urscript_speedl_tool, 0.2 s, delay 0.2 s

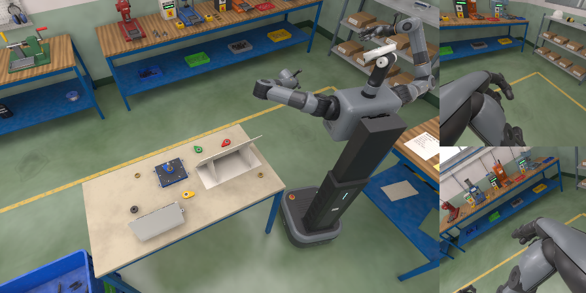R 843 777 1463, -86 52 -1, 13 24 96, 96, tips 17 -13 122, 29 106 123, 6 107 125, -18 107 121. L 505 1086 1427, 67 75 -2, 10 -12 -99, 30, tips 17 -15 108, 27 -78 109, 6 -44 74, -13 -40 66. Base. Camera 1415, -3 77 63, 100 4 0

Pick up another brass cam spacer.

speedl(in_tool([0.000, 0.000, 0.000, 0.00, 0.00, 0.00]), a=5) # right
rq_move(0) # right
set_thumb([0.000, 0.000, 0.000]) # right
set_index([0.000, 0.000, 0.000]) # right
set_middle([0.000, 0.000, 0.000]) # right
set_ring([0.000, 0.000, 0.000]) # right
speedl(in_tool([0.000, 0.000, 0.000, 0.00, 0.00, 0.00]), a=5) # left
rq_move(175) # left
set_thumb([0.000, 0.000, 0.000]) # left
set_index([0.000, 0.000, 0.000]) # left
set_middle([0.000, 0.000, 0.000]) # left
set_ring([0.000, 0.000, 0.000]) # left
set_base([0.240, 0.013, 0.60])
